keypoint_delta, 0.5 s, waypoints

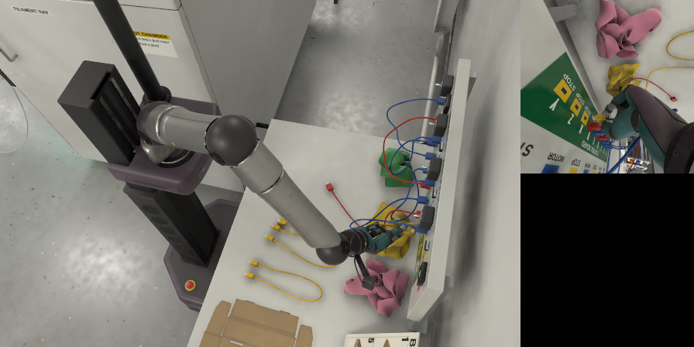R 208 1074 440, 90 6 44, -9 99 7, 0, tips 14 35 124, 17 55 126, 6 45 63, -10 43 56, -22 41 51. Base. Camera 1276, -12 85 51, 99 14 0

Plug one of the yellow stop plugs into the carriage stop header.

R514498493497504507497494508t503521492i503478490m500500501r500500500l500500500 B500500500
